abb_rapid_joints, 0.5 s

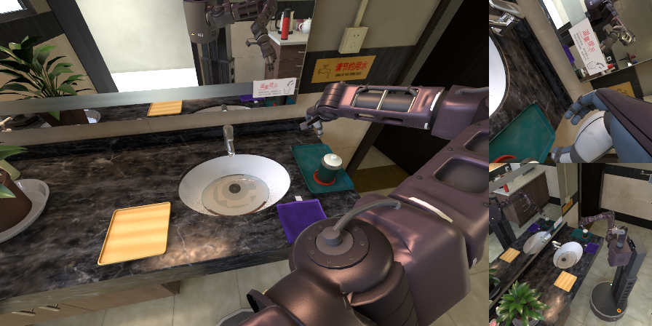R joints 53 112 -69 109 53 -54 46, 314 -595 251, -15 -32 -93, 84 -54 5, 40, tips 13 13 105, 20 66 105, 5 66 105, -9 34 55, -18 33 50. Torso joints 719. Base. Head -44 46. Camera 107 -60 637, 49 -48 -72, -70 -71 0
MoveAbsJ [53.2,112.1,-68.7,109.3,53.1,-54.0,46.0], vmax, fine, tool0;
g_MoveTo 40.3;
Set_thumb [12.6,12.9,104.6];
Set_index [19.6,65.8,104.9];
Set_middle [5.2,65.8,105.0];
Set_ring [-8.6,33.7,55.4];
Set_little [-17.7,33.2,50.0];
Set_torso [719.0];
Set_base [0.0,0.0,0.0];
Set_head [-44.5,46.3];

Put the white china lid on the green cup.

Stop;
